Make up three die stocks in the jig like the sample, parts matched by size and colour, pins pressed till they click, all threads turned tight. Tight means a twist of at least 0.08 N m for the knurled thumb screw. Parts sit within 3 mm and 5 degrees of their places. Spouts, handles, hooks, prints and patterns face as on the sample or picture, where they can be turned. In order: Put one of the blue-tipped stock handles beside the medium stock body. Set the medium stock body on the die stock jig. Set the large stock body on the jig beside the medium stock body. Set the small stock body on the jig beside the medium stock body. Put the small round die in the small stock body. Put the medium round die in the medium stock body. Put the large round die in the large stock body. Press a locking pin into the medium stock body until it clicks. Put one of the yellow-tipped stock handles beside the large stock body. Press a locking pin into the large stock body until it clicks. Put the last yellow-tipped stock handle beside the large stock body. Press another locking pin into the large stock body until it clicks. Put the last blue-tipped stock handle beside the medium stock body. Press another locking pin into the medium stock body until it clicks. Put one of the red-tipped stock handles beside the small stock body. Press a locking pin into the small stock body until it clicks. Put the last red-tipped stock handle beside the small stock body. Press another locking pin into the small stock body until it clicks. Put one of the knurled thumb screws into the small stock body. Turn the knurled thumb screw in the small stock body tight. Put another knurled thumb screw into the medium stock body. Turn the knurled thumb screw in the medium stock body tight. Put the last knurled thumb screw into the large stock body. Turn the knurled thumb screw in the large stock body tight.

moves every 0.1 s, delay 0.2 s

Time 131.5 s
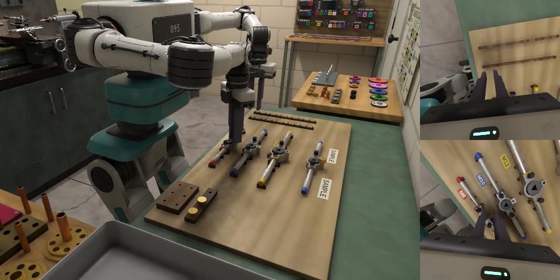C527 R515609470500600500543500409021e487534401 L538605530500600500591500458021e531530604

hold
R500500500500519500500
R500500500500539500500
R500500500500551500500
R500500500500556500500
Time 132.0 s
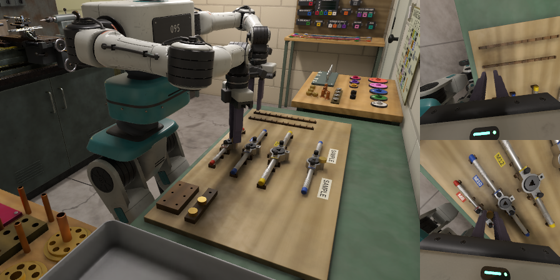C527 R515609470500600500515500401020e487535401 L538605530500600500591500458021e531530604

R500500500500559500500
R500500500500560500500
R500500500500560500500
R500500500500560500500
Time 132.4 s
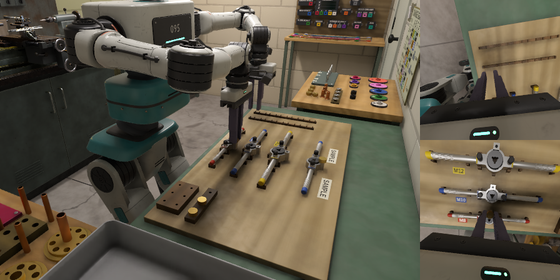C527 R515609470500600500426500432020e487536400 L538605530500600500591500458021e531530604

R500500500500560500500e500499500
R500500500500559500500
R500500500500559500500
R500500500500560500500
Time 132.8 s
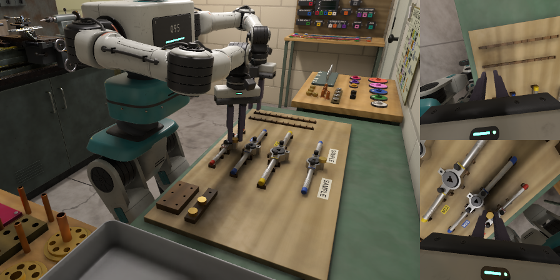C527 R515609470500600500401500515020e487537400 L538605530500600500591500458021e531530604

R500500500499560500500
R500500500499560500500
R500500500500560500500
R501500500500560499500
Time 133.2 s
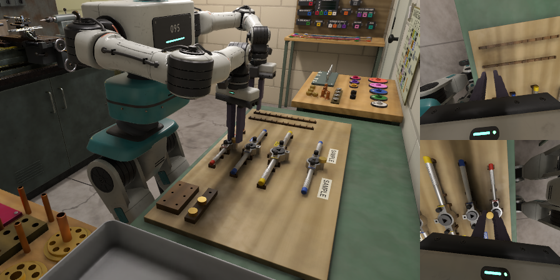C527 R515609470500600500441500581020e487539401 L538605530500600500591500458021e531530604

R501500500500559500500
R500500500500559500500
R500500500500560500500
R500500500499560500500
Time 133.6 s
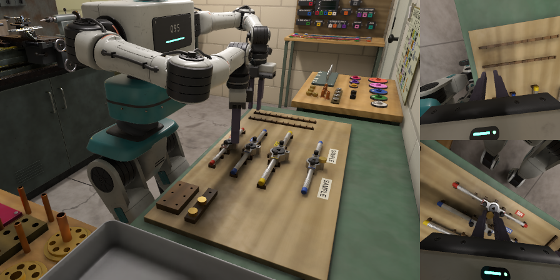C527 R515610470500600500537500593020e486542400 L538605530500600500591500458021e531530604

R500500500500560500500
R500500500500559500500
R500500500500553500500
R500500500499545500510
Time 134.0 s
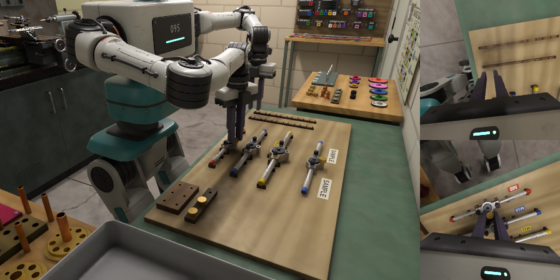C527 R515610470500600500592500539020e486545400 L538605530500600500591500458021e531530604

R500500500500531500506
R500500500500516500500
R500500500500506500500
hold
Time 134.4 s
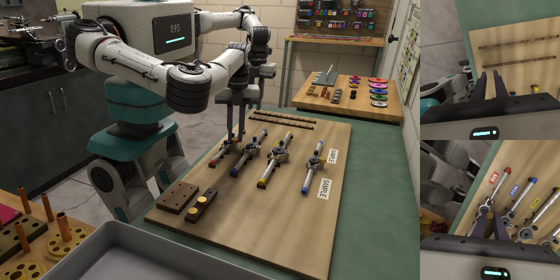C527 R515610470500600500600500491024e485547401 L538605530500600500591500458021e531530604

hold
R500500500500500500500
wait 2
R500500500500481500500
R500500500500461500500
R500500500500450500500
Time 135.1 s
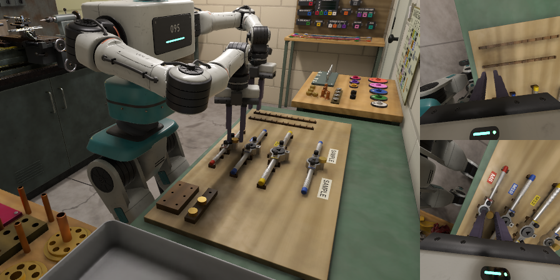C527 R515610470500600500600500494026e486546401 L538605530500600500591500458021e531530604

R500500500500444500500
R500500500500441500500
R500500500500440500500
R500500500500440500500
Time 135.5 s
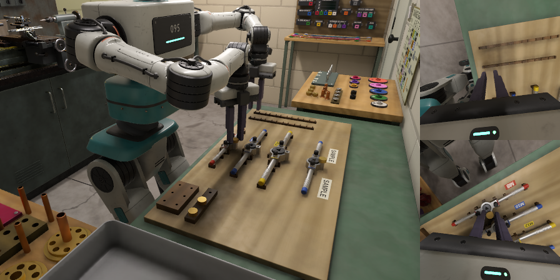C527 R515610470500600500575500566026e486543401 L538605530500600500591500458021e531530604

R500500500500440500500
R500500500500441500500
R500500500500441500500
R500500500500440500500
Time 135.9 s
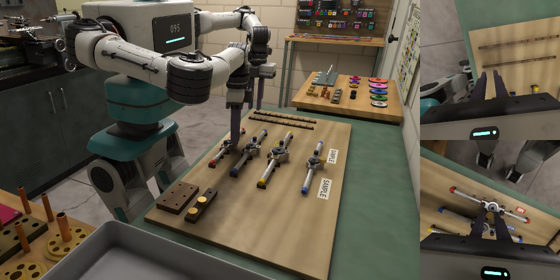C527 R515610470500600500484500599026e486541400 L538605530500600500591500458021e531530604

R500500500500440501500
R500500500500440501500
R500500500500440500500
R500500500500441500500
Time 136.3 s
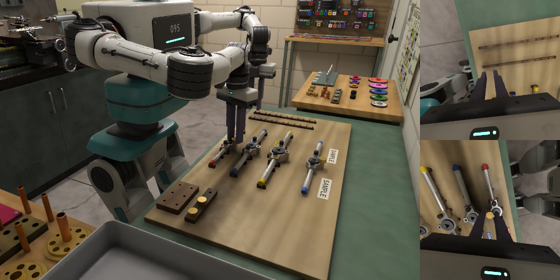C527 R515610470500600500419500558026e487538401 L538605530500600500591500458021e531530604

R500500500500441500500
R500500500500440500500
R500500500500440500500
R500500500500440501500
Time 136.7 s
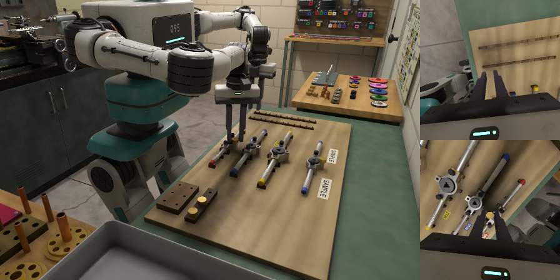C527 R515610470500600500404500473026e487537400 L538605530500600500591500458021e531530604

R500500500500440501500
R500500500500441500500
R500500500500441500500
R500500500500440500500
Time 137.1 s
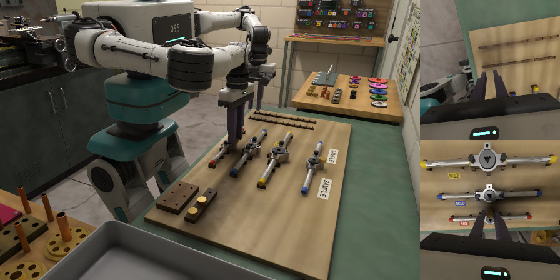C527 R515610470500600500472500404026e487535400 L538605530500600500591500458021e531530604

R500500500500441500500
R500499500500447500500
R500499500500455500474
R500500500500469500500
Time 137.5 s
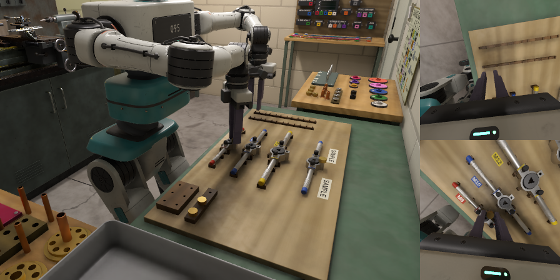C527 R515610470500600500546500411026e487534400 L538605530500600500591500458021e531530604

R500501500500484500500
R500500500500494500500
hold
hold
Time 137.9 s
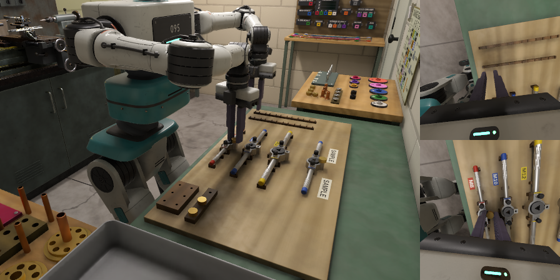C527 R515610470500600500577500436021e487534400 L538605530500600500591500458021e531530604

hold
hold
R500500500500519500500
R500500500500538500500
R500500500500550500500
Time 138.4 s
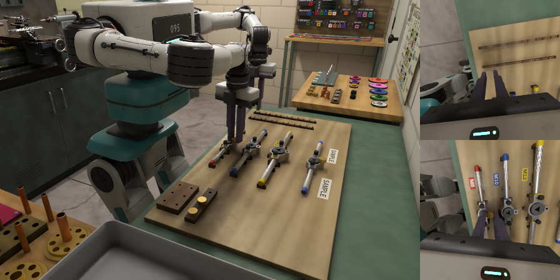C527 R515610470500600500570500428020e487534400 L538605530500600500591500458021e531530604

R500500500500556500500
R500500500500559500500
R500500500500559500500
R500500500500559500500
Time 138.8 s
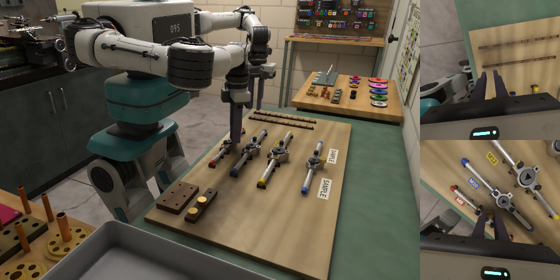C527 R515610470500600500496500400020e487535400 L538605530500600500591500458021e531530604

R500500500500560500500e500500500
R500500500500560500500
R500500500500559500500
R500500500500559500500
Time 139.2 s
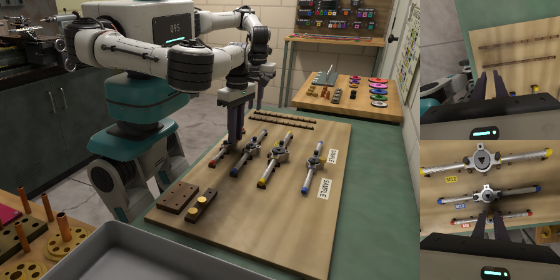C527 R515610470500600500413500450020e487536400 L538605530500600500591500458021e531530604

R500500500500559500500
R500500500500560500500
R500500500500560500500
R500500500500559500500
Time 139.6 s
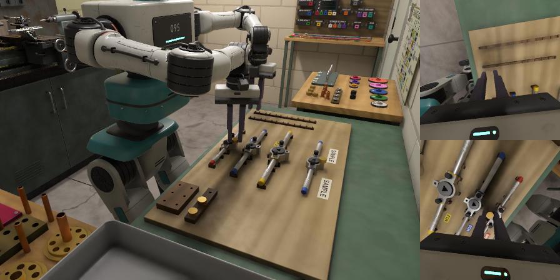C527 R515610470500600500403500525020e487538400 L538605530500600500591500458021e531530604

R501500500500559500500
R501500500500559500500
R500500500500560500500
R500500500499560499500
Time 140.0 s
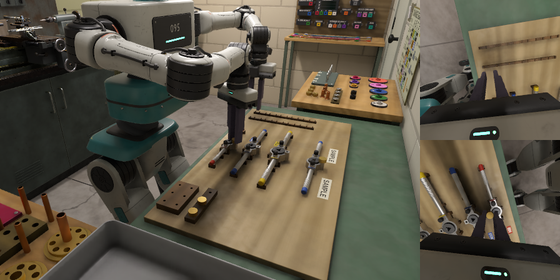C527 R515610470499600500469499595020e486540400 L538605530500600500591500458021e531530604

R501500500499560500500
R500500500500560500500
R500501500500559500500
R499501501500554500500
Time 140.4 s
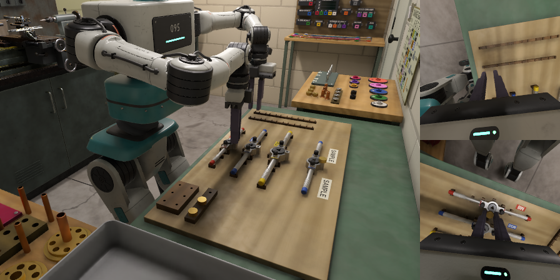C527 R516610470500600500545500589021e486543400 L538605530500600500591500458021e531530604

R500500500500547500500
R500500500500534500500
R500500500500521500500
R500500500500510500500
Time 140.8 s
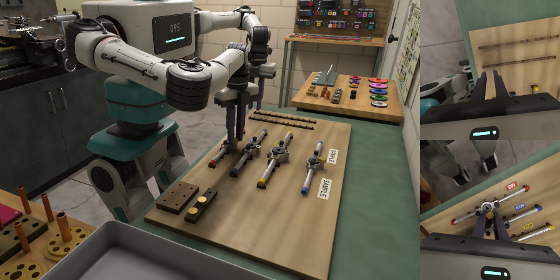C527 R515610470500600500591500542021e485546401 L538605530500600500591500458021e531530604

hold
R500500500500501500500
hold
R500500500500500500510
R500499500500500500506
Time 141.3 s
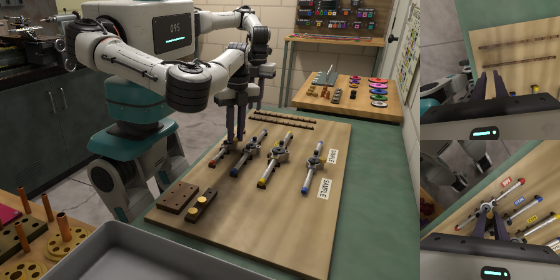C527 R515610470500600500594500534020e485546401 L538605530500600500591500458021e531530604

hold
R500498500
hold
hold
hold
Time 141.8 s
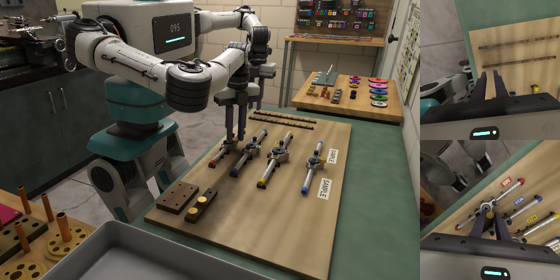C527 R515609470500600500594500534026e485546401 L538605530500600500591500458021e531530604

R500494500
R500488499500499500507
R498488494500495500500
R495491487500487500500
R491495474500475500500
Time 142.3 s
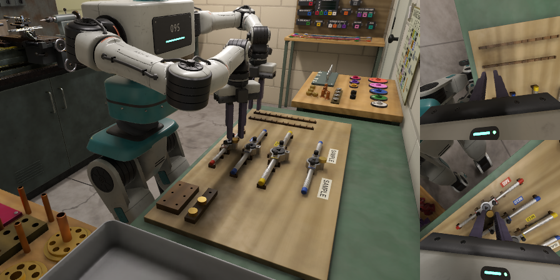C527 R515605469500600500593500537026e485544400 L538605530500600500591500458021e531530604

R487498461500463500500
R482500450500454500500
R480500445500448500500
R480500445499447501500
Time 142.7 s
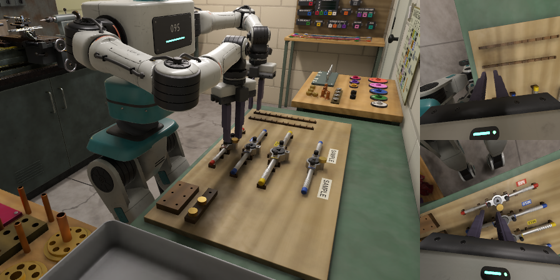C527 R511604456500600500570499572033e474541386 L538605530500600500591500458021e531530604

R481500447499448501500
R482501449500450500500e451490474
R483500449500451500500
R482500449499451501500
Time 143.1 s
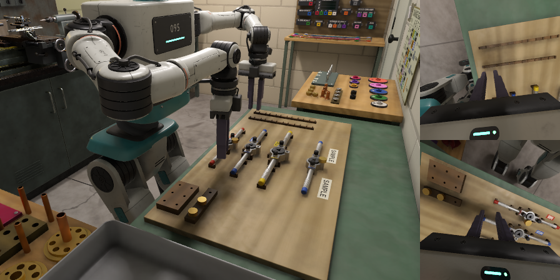C527 R503604432500600500499500600033e453538371 L538605530500600500591500458021e531530604

R482501450499451501500
R483504453500453500500
R486507459500460500500
R489510469499469500500
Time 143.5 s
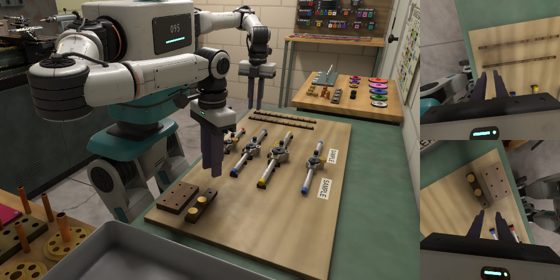C527 R495604410500600500433500574033e432536365 L538605530500600500591500458021e531530604

R494511482499481500500
R497509492499492500500
R499506497
R500503499500499501500
